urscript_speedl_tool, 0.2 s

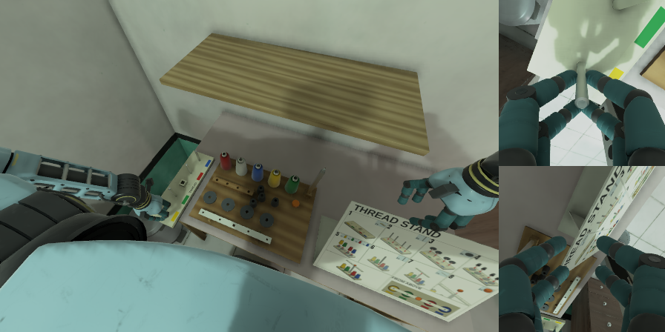R 380 396 132, 0 100 -1, 11 -1 -99, 29, tips 19 -23 131, 19 23 131, -19 23 131, -19 -23 131. L -334 669 205, 1 100 0, 99 -1 13, 6, tips 19 10 131, 19 -12 131, -19 -7 130, -19 6 130. Base. Head 18 58. Camera 730, 0 85 53, 100 0 0

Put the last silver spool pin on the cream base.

speedl(in_tool([0.000, 0.000, 0.000, 0.00, 0.00, 0.00]), a=5) # right
rq_move(187) # right
set_thumb([0.000, 0.000, 0.000]) # right
set_index([0.000, 0.000, 0.000]) # right
set_middle([0.000, 0.000, 0.000]) # right
set_ring([0.000, 0.000, 0.000]) # right
speedl(in_tool([0.000, 0.000, 0.000, 0.00, 0.00, 0.00]), a=5) # left
rq_move(232) # left
set_thumb([0.000, 0.023, 0.007]) # left
set_index([0.000, -0.030, 0.005]) # left
set_middle([0.000, -0.027, 0.006]) # left
set_ring([0.000, 0.027, 0.007]) # left
set_base([0.000, 0.000, 0.00])
set_head([0.00, 0.00])
